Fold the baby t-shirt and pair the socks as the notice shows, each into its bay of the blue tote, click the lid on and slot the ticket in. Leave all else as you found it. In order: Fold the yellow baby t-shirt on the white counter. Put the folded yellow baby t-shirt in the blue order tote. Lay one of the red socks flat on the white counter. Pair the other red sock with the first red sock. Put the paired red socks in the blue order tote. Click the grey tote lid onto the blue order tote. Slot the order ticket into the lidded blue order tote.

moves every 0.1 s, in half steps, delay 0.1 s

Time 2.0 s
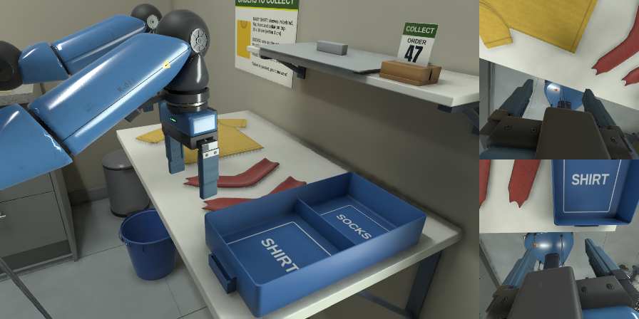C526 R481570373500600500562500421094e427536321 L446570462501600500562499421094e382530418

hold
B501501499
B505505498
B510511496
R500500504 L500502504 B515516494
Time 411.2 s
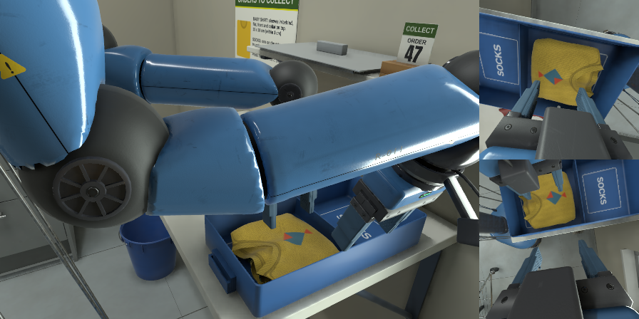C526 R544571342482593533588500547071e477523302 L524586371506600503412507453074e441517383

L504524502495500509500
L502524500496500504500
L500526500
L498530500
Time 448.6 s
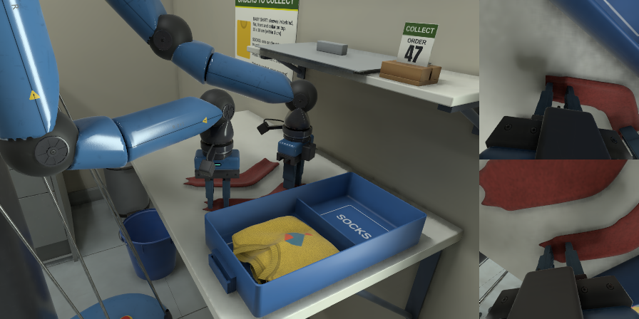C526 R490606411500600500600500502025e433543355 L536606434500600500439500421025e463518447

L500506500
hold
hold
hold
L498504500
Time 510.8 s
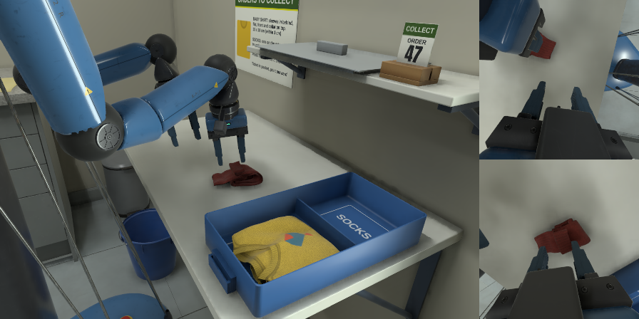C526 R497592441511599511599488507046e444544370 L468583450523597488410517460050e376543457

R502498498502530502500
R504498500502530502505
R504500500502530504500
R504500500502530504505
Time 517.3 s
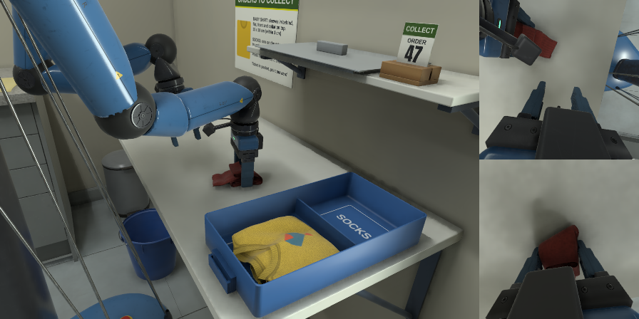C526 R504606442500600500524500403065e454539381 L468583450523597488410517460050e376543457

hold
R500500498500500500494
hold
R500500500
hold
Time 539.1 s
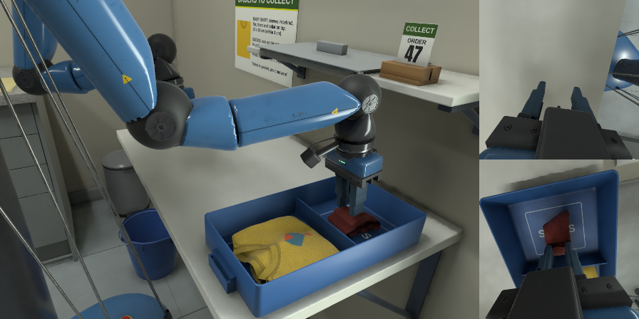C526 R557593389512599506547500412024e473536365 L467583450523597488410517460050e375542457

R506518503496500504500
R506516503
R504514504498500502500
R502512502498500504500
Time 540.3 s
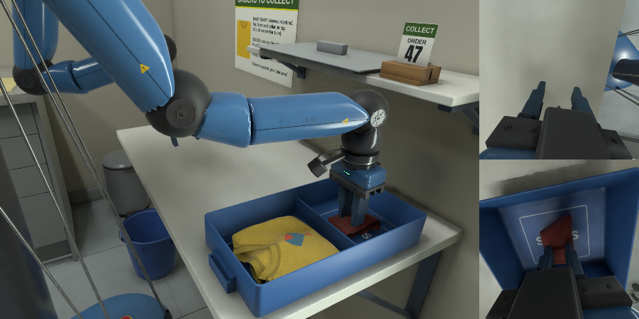C526 R559600390507600504548500412024e479533367 L467583450523597488410517460050e375542457

R498476498503500494500
R498472500
R496472500502500496506
R496474500503500494500
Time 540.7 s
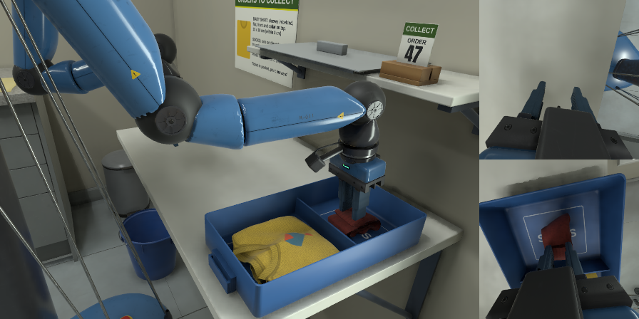C526 R559595390511599506548500412024e475535365 L467583450523597488410517460050e375542457

R496476498503500494513
R496474496503500494500
R492474497503500494506
R492472497503500494500
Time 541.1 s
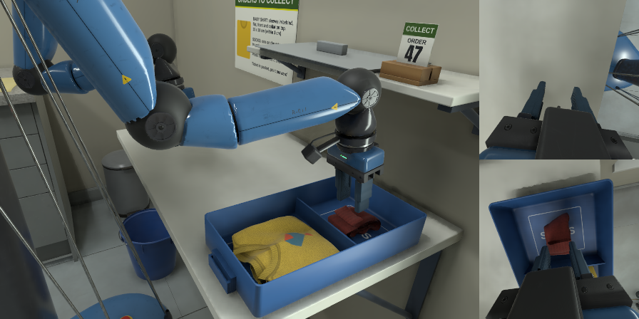C526 R558589389516598508547500412037e472537364 L467583450523597488410517460050e376542457

R490472497504500496507
R490470497504500496500
R490472497504500496500
R492484497502500496500
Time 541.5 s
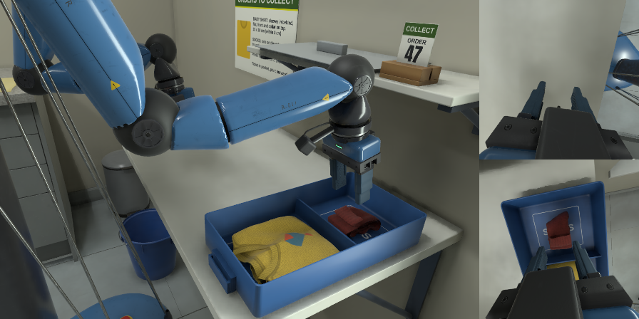C526 R556583389520597511547500412050e468539363 L467583450523597488410517460050e376542457

hold
hold
hold
R500496500 L500496500
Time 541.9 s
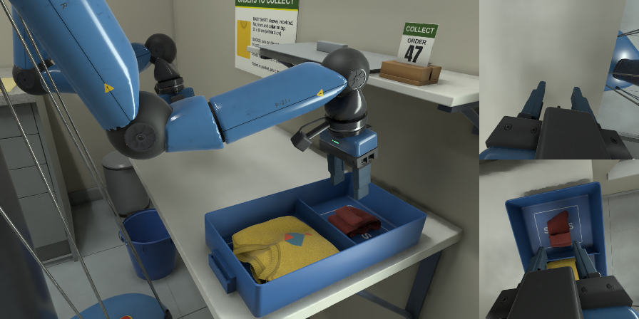C526 R555581388522597511547500412050e466539362 L467583450523597488410517460050e375542457

R500482500e502482500 L500484500e502482500
R500466500e502464500 L500466500e502464500
R500454500e502456500 L500454500e502456500
R498448500e502458502 L498448500e504460500
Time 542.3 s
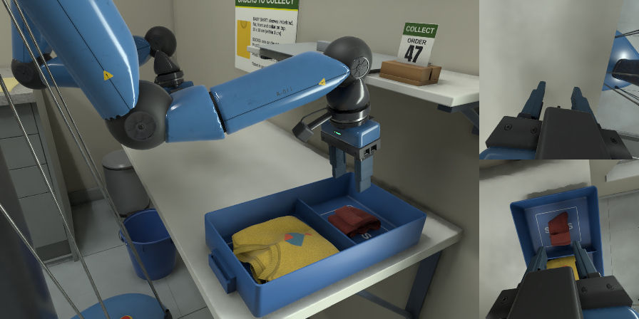C526 R555575388522597511547500412050e466536362 L468578450523597488410517460050e376539457

R500452500e502460500 L498454500e502460500
R500458500e502460500 L500460500e502460500
R500460500e500460500 L500460500e502460500
R500464500e500460500 L500462500e500460500
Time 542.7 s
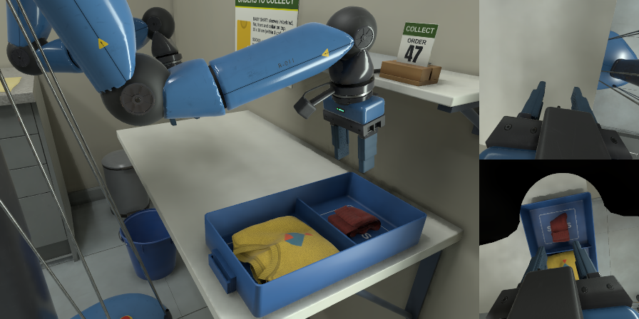C526 R555565388522597511547500412050e466527363 L467568450523597488410517460050e376530457

R500476500e498462500 L500476500e498462500
hold
R498500500
hold
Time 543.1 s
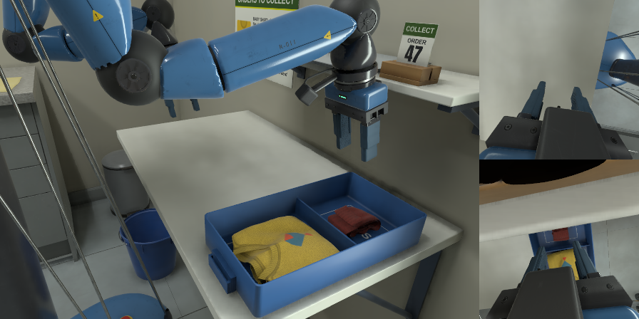C526 R555561388522597511547500412050e466519362 L467564450523597488410517460050e376523457

hold
hold
R498496498500496500500
R496494496498490498500
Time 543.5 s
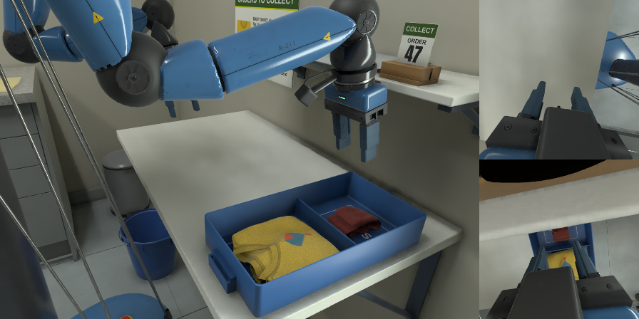C526 R555561388522597511548500412050e466520362 L467564450523597488410517460050e375523457

R492492497498486496500
R492490499498484496500
R492490497498484496500
R492490497498484496500
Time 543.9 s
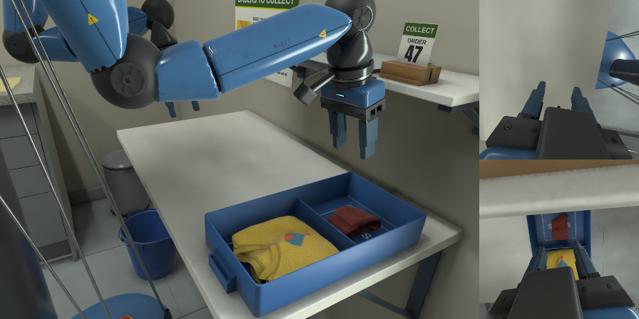C526 R553559388523597512557497418050e465520362 L467564450523597488410517460050e375523457

R492490499496482496500
R494488501496480496500
R494486501496478496500
R494486501495474494500
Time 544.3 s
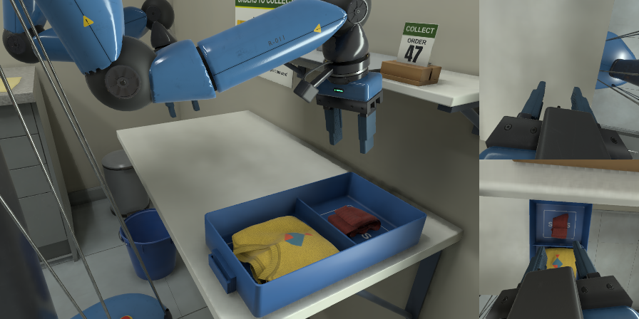C526 R552557388524596513568493427050e463521362 L467564450523597488410517460050e375523457

R496484502493470495500
R496482504491468495500
R498480504491468493500
R496482504491468493500
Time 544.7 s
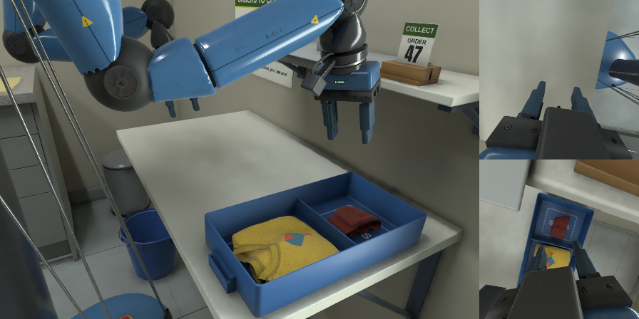C526 R551553388525596513582486445050e462521362 L467564450523597488410517460050e375523457

R495482507491466493500
R495480507491466493500
R497480506491468493500
R497478506491468493500
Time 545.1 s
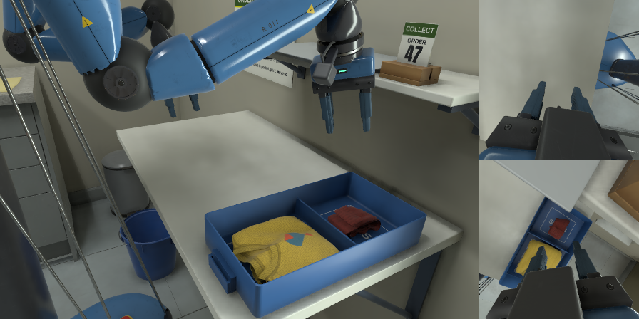C526 R550549390527595513592478469050e462521362 L467564450523597488410517460050e375523457

R497478506491466495500
R497478506491468495500
R495478507493470493500
R495478507493470493500
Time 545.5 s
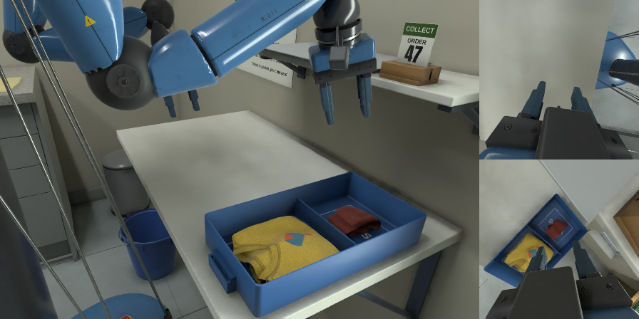C526 R549545391528595514596472494050e463521363 L467564450523597488410517460050e375523457

R495478509491470495500
R495478509491470495500
R495480509493472495500
R497480506493474495500
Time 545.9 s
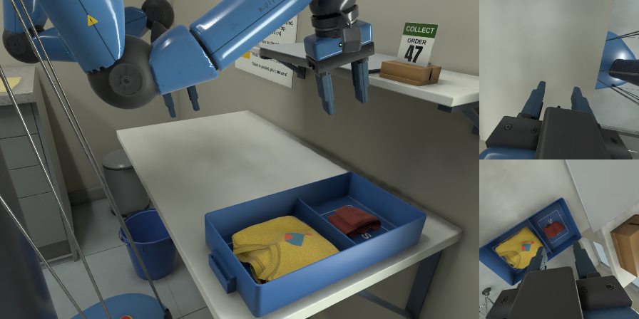C526 R548540393529595514593468517050e463521363 L467564450523597488410517460050e375523457

R497480506493478495500
R497480506496478496500
R497482506496480496500
R497486506496484496500
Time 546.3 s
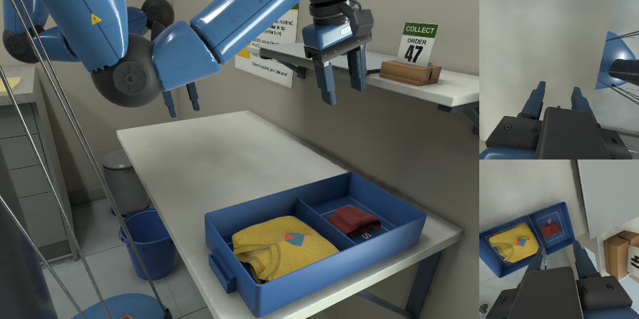C526 R547536394530594516587466535050e464521364 L467564450523597488410517460050e375523457

R496492504498490498500
hold
hold
R500490502500500498500
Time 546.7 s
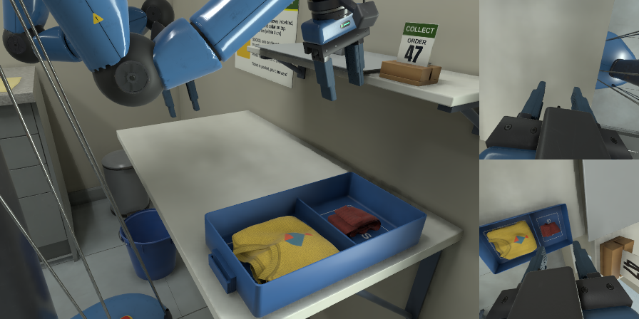C526 R547534395530594516585466541050e464520364 L467564450523597488410517460050e375523457

R498480504
R497474508502498496500
R497472510502498496500
R496472515502498496500
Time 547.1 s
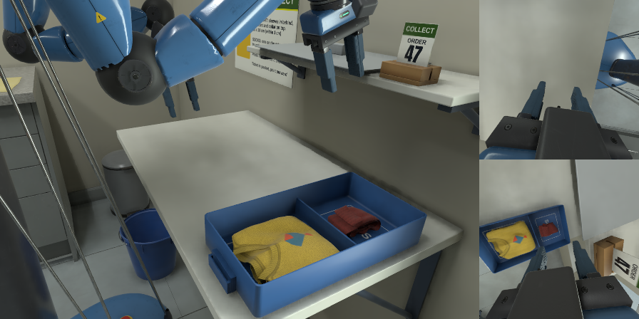C526 R547530396532593517583464541050e465520365 L467564450523597488410517460050e375523457

R496472519504498496500
R496470521504498496500
R497470525501498494500
R495474529501498494500
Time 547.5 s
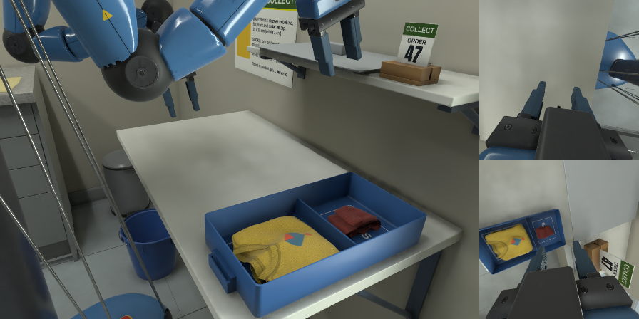C526 R546524400535592519582460542050e466519367 L467564450523597488410517460050e375523457

R496476533502498496503
R498478538
R501478546
R505480558498500504500
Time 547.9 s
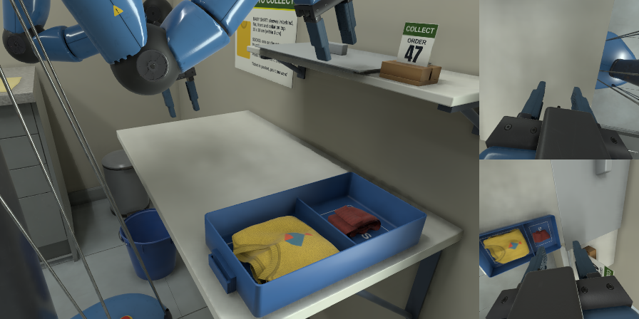C526 R545519408537591520580458542050e468518370 L467564450523597488410517460050e375523457

R508482568497500506505
R513484575495500509500
R515486577495500509500
R514490571497500508500
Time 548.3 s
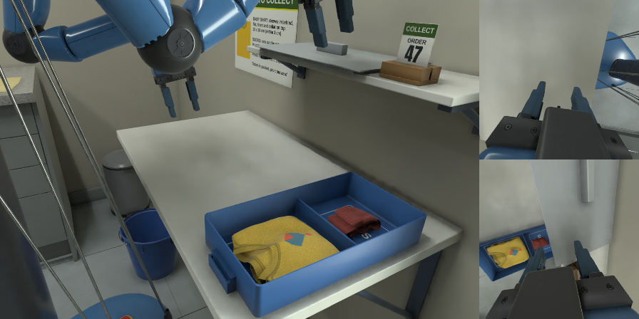C526 R548515423533593517582463544055e475512379 L467564450523597488410517460050e375523457

R513496563497500508500
R514498555493500511500
R514498551492500515503
R513498547494500515500
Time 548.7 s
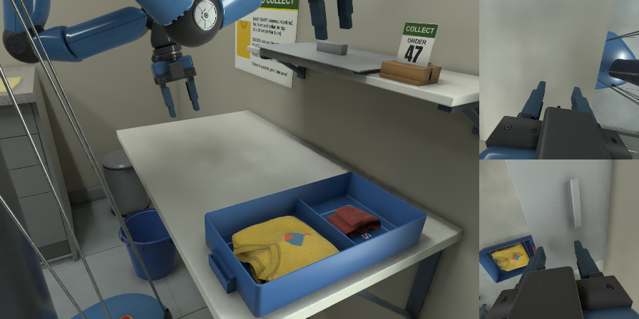C526 R551514437525596513585472545055e482504389 L467564450523597488410517460050e375523457

R513500543493500513500
R513500539493500513500
R512500535493500513500
R512500531495500511500
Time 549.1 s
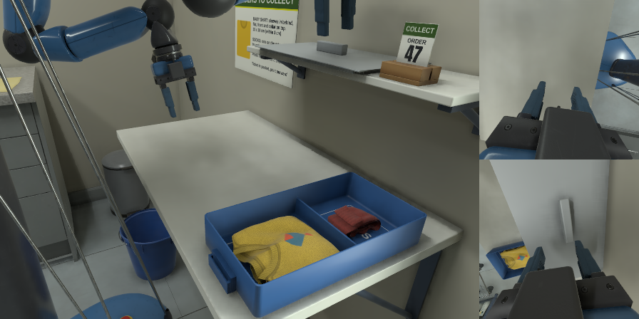C526 R554514446514599507587484546058e488493397 L467564451523597488410517460050e375523457

R509500527495500511500
R509502523495500511500
R510502519495500509500
R507500511
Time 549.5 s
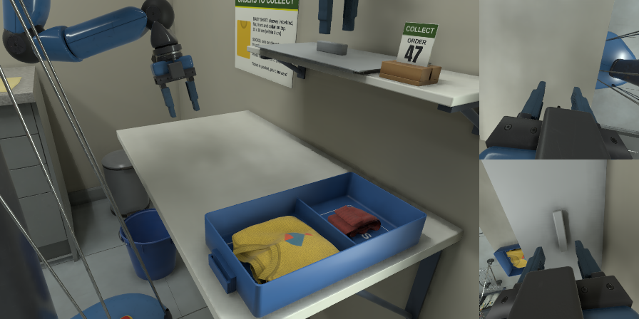C526 R556515452505600503588494546058e493483403 L467564450523597488410517460050e375523457

hold
hold
hold
hold
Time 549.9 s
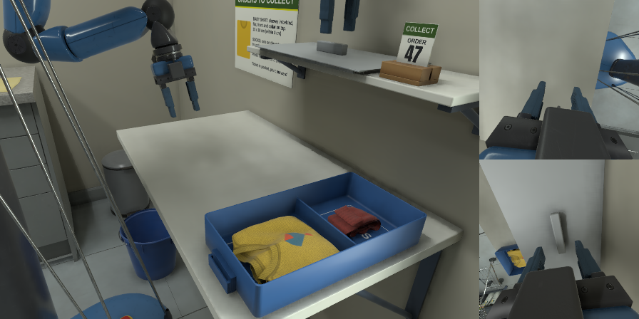C526 R557515453505600502588495546058e495480404 L467564451523597488410517460050e375523457

R498506504500500502500
R497512510500500502497
R497512512498500502500
R497514512498500502500
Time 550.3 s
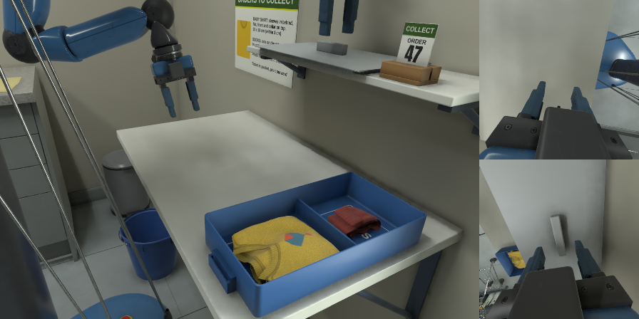C526 R557517454504600502588496546058e495479404 L467564450523597488410517460050e375523457

R495516513498500504500
R495518511498500504493
R499516506
R498518504500500502497
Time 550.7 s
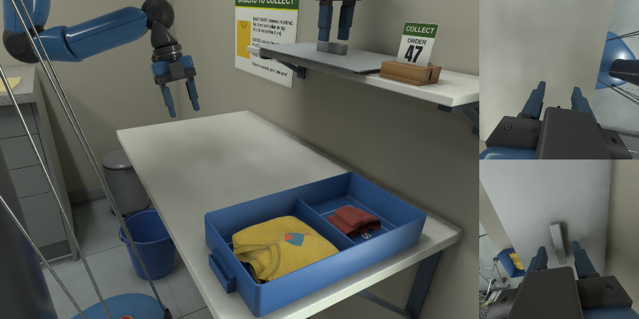C526 R556520457501600500589499546048e495476406 L467564451523597488410517460050e375523457

R498518504
R498516504500500500497
R498516502
R500514502
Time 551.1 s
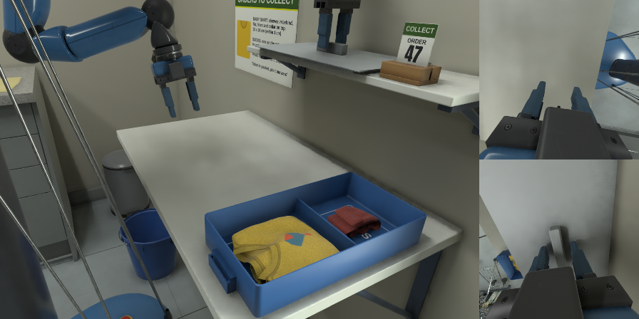C526 R556524458500600500589500546042e495476406 L467564450523597488410517460050e375523457

R500512500
R500510500
hold
R500502500500500500497
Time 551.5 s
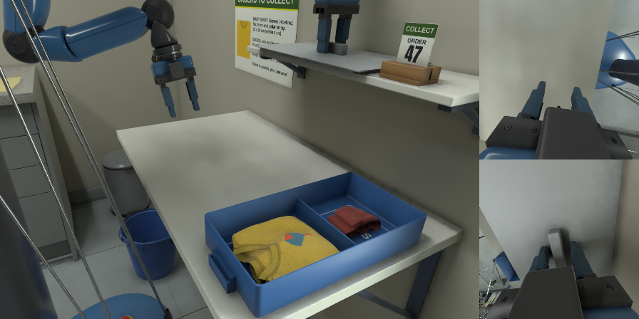C526 R556527458500600500589500546042e495476406 L467564450523597488410517460050e375523457

hold
hold
hold
hold
hold
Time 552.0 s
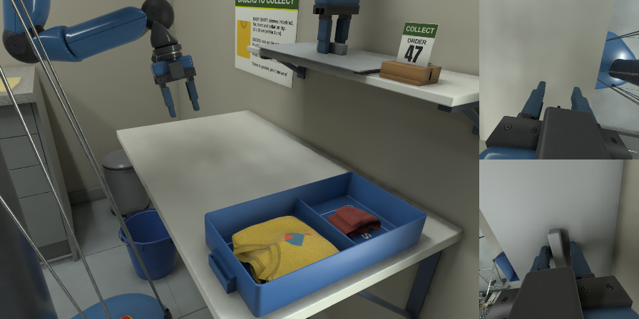C526 R556527458500600500589500546039e495476406 L467564450523597488410517460050e375523457

hold
R498498498500500500492
R498498496500500500484
hold
R500498498500502500500
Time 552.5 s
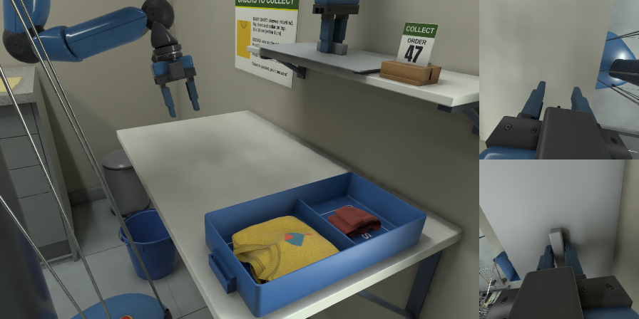C526 R556527457500600500589500546023e495477406 L467564450523597488410517460050e375523457

R500498500500502502489
hold
R500500500500500500500
hold
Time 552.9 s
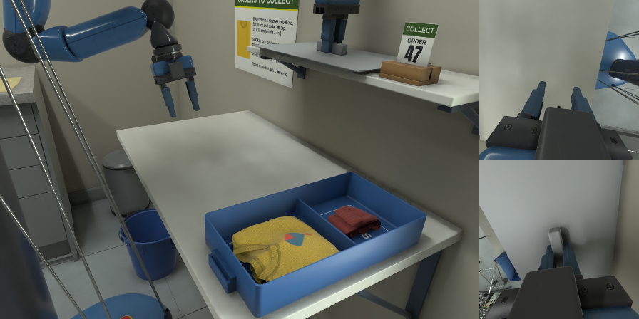C526 R556527457500600500589500546018e495476406 L467564450523597488410517460050e375523457

R500500500500500500494
R500500500500500500490
hold
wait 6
R498496498
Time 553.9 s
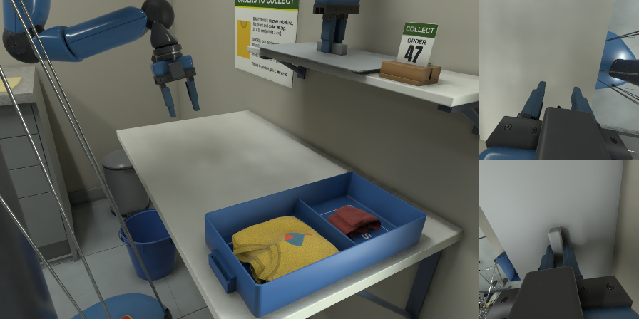C526 R556527457500600500589500546018e495477406 L467564450523597488410517460050e375523457

R498494498
R498490498
R496486498
R496486498
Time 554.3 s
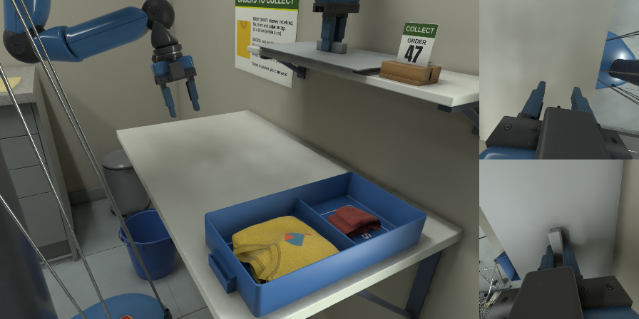C526 R555526457500600500589500546018e495477406 L468564451523597488410517460050e375523457

R496486498500500498500
R496484498
R496486498
R498488498
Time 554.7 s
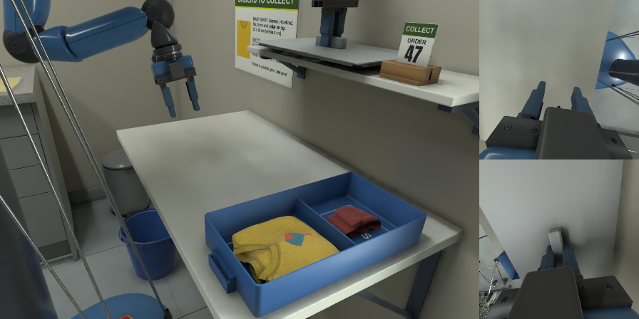C526 R555523457501600500589499546018e494478406 L467564450523597488410517460050e375523457

R498490498
hold
hold
hold
hold
